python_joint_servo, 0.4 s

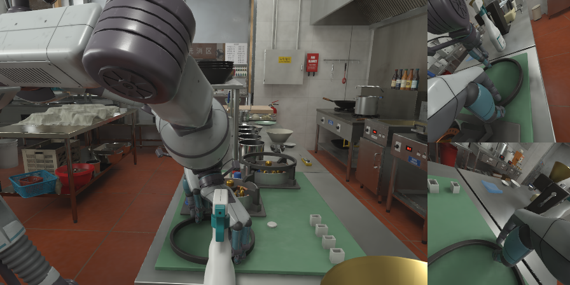R joints 117 33 -126 112 -119 91 -27, 637 -197 37, 1 -2 -100, 39 -92 2, 7, tips 21 38 153, 23 77 155, 9 54 92. L joints 88 48 -93 119 59 -43 11, 552 15 36, 0 -1 -100, -40 92 -1, 6, tips 21 -40 153, 23 -78 155, 9 -54 93. Torso joints 484. Camera 530 -849 466, 8 97 -22, 100 -9 1
right.servo_j([2.038, 0.584, -2.204, 1.954, -2.085, 1.583, -0.472])
right.gripper.move(0.007)
right.move_thumb(0.021, 0.038, 0.153)
right.move_index(0.023, 0.077, 0.155)
right.move_middle(0.009, 0.054, 0.092)
left.servo_j([1.544, 0.831, -1.627, 2.081, 1.028, -0.744, 0.190])
left.gripper.move(0.006)
left.move_thumb(0.021, -0.040, 0.153)
left.move_index(0.023, -0.078, 0.155)
left.move_middle(0.009, -0.054, 0.093)
torso.move(0.484)

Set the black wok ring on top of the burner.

right.servo_j([2.023, 0.581, -2.200, 1.942, -2.089, 1.583, -0.468])
right.gripper.move(0.000)
right.move_thumb(0.021, 0.042, 0.153)
right.move_index(0.024, 0.069, 0.155)
right.move_middle(0.009, 0.054, 0.093)
left.servo_j([1.544, 0.829, -1.640, 2.075, 1.021, -0.734, 0.193])
left.gripper.move(0.000)
left.move_thumb(0.021, -0.043, 0.153)
left.move_index(0.024, -0.071, 0.155)
left.move_middle(0.009, -0.054, 0.092)
torso.move(0.486)
